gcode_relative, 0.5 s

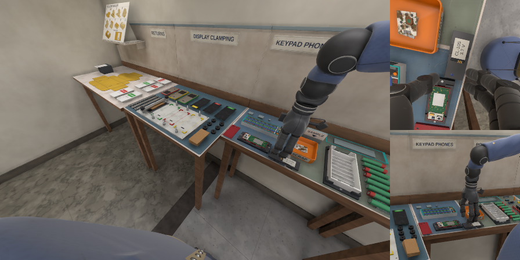R 625 -59 61, -1 1 -100, -100 -2 1, 50, tips 0 -43 177, 15 30 178, -15 29 178. Camera 127 42 471, 64 41 -65, 53 -85 0

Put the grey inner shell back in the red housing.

G91 G1 X-4.4 Y-22.6 Z-16.2 A-0.3 B0.0 C-7.5 S30.8
M100 (thumb) 0.0 8.6 -1.0
M100 (index) 0.0 -5.8 -1.0
M100 (middle) 0.0 -4.4 -1.0
